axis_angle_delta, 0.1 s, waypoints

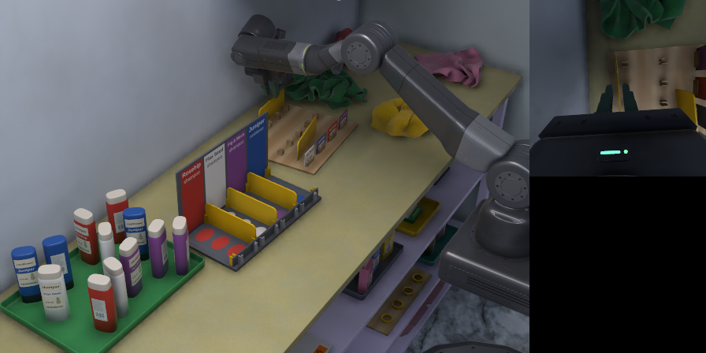R 808 -146 88, 3 -34 -94, -100 -9 0, 17. Base. Camera -291 1509 1212, 46 -68 -58, -83 -56 0

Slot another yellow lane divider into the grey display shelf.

position: 0.0 -0.1 -1.4; rotation: -0.25 -0.67 0.70 0.3
base: 0.0 0.0 0.0
